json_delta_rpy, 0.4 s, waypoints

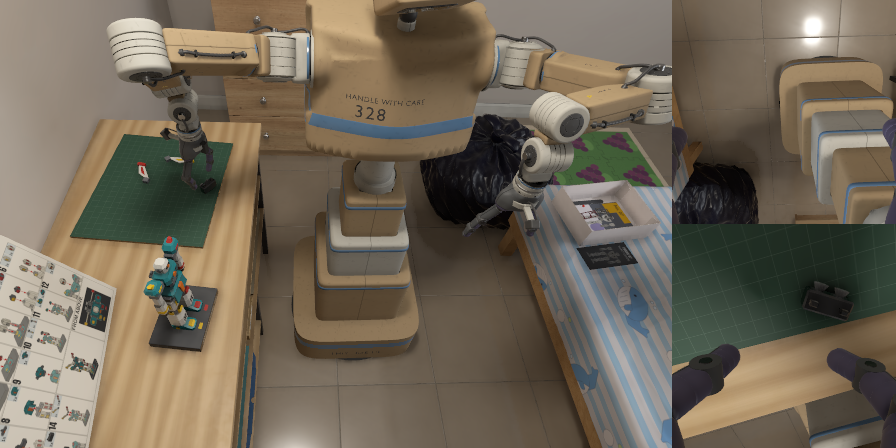R 49 -499 892, 0 0 -100, -91 40 0, 58, tips 0 -38 146, 0 37 147. L 346 220 1026, 0 0 -100, 0 -100 0, 126, tips 0 75 146, 0 -74 147. Base. Camera 905 -231 1784, -61 9 -79, 6 100 7

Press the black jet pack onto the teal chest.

{"right": {"position": {"x": -46.0, "y": 0.8, "z": -45.6}, "rotation": {"roll": 0.2, "pitch": -0.1, "yaw": -14.2}, "thumb": {"thumb_x": 0.0, "thumb_y": -0.2, "thumb_z": 0.0}, "index": {"index_x": 0.0, "index_y": 0.3, "index_z": 0.0}}, "left": {"position": {"x": 0.3, "y": 0.3, "z": -0.3}}, "base": {"forward": -0.2, "left": 0.0, "turn_left": 0.0}}
